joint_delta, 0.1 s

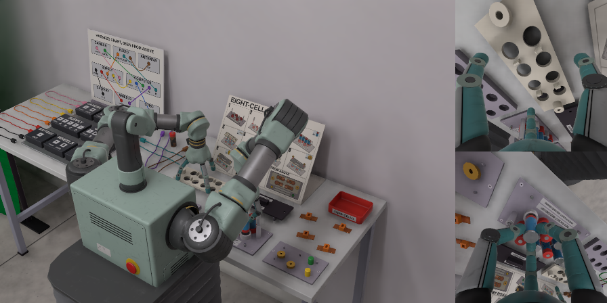R joints 122 6 -141 112 -78 44 153, 427 -57 95, 0 0 -100, -9 100 0, 20, tips 0 -19 146, 16 8 146, -15 9 146. L joints 86 38 -98 83 -120 94 17, 561 243 47, -1 0 -100, 100 0 -1, 142, tips 0 82 146, 71 -41 147, -71 -41 147. Torso joints 343. Base. Camera -717 -860 1263, 67 51 -55, 59 -81 -3

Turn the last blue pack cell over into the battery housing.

R500499499501496500505484t500511495i487491493m513491492 Li500500500m500500500 B500500500
